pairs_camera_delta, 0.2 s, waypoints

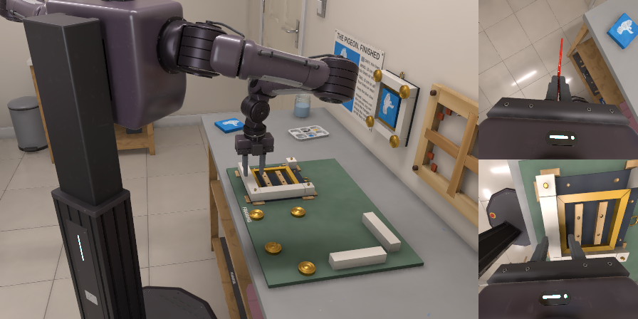R 45 36 1311, -1 88 48, 98 -9 18, 40. L -372 -266 1605, 15 62 77, 92 19 -34, 3. Base. Camera 725, 1 -88 -47

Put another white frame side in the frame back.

R: position x=+49 y=+13 z=-33 rotation rx=+0.0 ry=+0.2 rz=-0.2 grip=+5 | L: position x=+0 y=+0 z=-1 grip=-3 | base forward=+0 left=+0 turn_left=+0.0
